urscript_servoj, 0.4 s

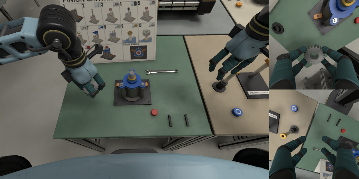R joints 91 77 -73 126 101 -104 -62, 370 -289 216, 0 0 -100, -38 93 0, 40, tips 19 -28 131, 19 28 131, -19 28 131, -19 -28 131. L joints 85 51 -79 130 -88 98 -49, 353 143 156, -1 0 -100, -61 -79 0, 38, tips 19 27 131, 19 -27 131, -19 -26 130, -19 27 131. Torso joints 659. Base. Camera 120 -2 542, 49 -1 -87, -3 -100 0
servoj([1.5859, 1.3446, -1.2749, 2.1975, 1.7573, -1.8171, -1.0822]) # right
rq_move(165) # right
set_thumb([0.019, -0.028, 0.131]) # right
set_index([0.019, 0.028, 0.131]) # right
set_middle([-0.019, 0.028, 0.131]) # right
set_ring([-0.019, -0.028, 0.131]) # right
servoj([1.4891, 0.8922, -1.3839, 2.2627, -1.5286, 1.7022, -0.8634]) # left
rq_move(168) # left
set_thumb([0.019, 0.027, 0.131]) # left
set_index([0.019, -0.027, 0.131]) # left
set_middle([-0.019, -0.026, 0.130]) # left
set_ring([-0.019, 0.027, 0.131]) # left
set_torso([0.659])
set_base([0.000, 0.000, 0.0000])

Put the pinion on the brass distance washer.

servoj([1.6165, 1.3513, -1.3097, 2.2019, 1.7611, -1.8062, -1.0839]) # right
rq_move(163) # right
servoj([1.5915, 0.4069, -1.3793, 1.8422, -1.4973, 1.7579, -0.7890]) # left
rq_move(202) # left
set_thumb([0.019, 0.019, 0.129]) # left
set_index([0.019, -0.011, 0.127]) # left
set_middle([-0.019, -0.013, 0.127]) # left
set_ring([-0.019, 0.013, 0.127]) # left
set_torso([0.661])
set_base([0.000, 0.000, 0.0001])
